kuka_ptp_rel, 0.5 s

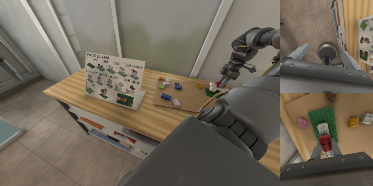R joints 20 121 -58 78 -62 35 34, 160 -804 97, 0 0 -100, -54 84 0, 31. L joints 135 -5 -147 51 -82 70 126, 608 169 302, 0 0 -100, 0 -100 0, 110. Torso joints 607. Base. Head -39 43. Camera 114 -53 488, 57 -46 -68, -63 -78 0

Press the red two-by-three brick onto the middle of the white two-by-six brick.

R: PTP_REL {A1 0.50, A2 -1.32, A3 -0.89, A4 -0.29, A5 0.73, A6 -0.94, A7 0.24}
R: GRIP(0.0)
L: PTP_REL {A1 -0.03, A2 -0.49, A3 -0.57, A4 -0.32, A5 0.21, A6 0.58, A7 0.03}
